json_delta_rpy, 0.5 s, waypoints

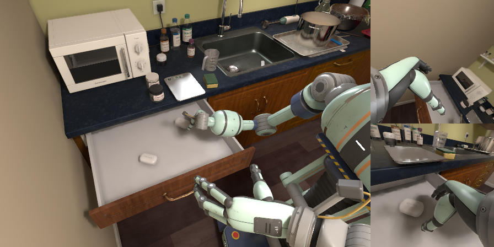R 476 -508 73, 32 -30 -90, -59 -80 6, 78, tips 15 0 125, 21 93 126, 4 93 125, -12 94 122. L 522 80 537, 9 -91 -40, -99 -11 2, 96, tips 15 12 123, 21 -106 124, 4 -106 125, -13 -107 122. Camera 638 284 920, -10 -68 -73, -99 14 0

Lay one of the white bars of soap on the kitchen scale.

{"right": {"position": {"x": 26.7, "y": -40.8, "z": -11.6}, "rotation": {"roll": -0.1, "pitch": 0.1, "yaw": 0.9}, "grip": 0.82, "thumb": {"thumb_x": 0.1, "thumb_y": -0.3, "thumb_z": 0.0}, "middle": {"middle_x": 0.0, "middle_y": 0.2, "middle_z": 0.0}, "ring": {"ring_x": -0.1, "ring_y": -0.7, "ring_z": 0.0}}, "left": {"position": {"x": 0.3, "y": 0.2, "z": -0.2}}}
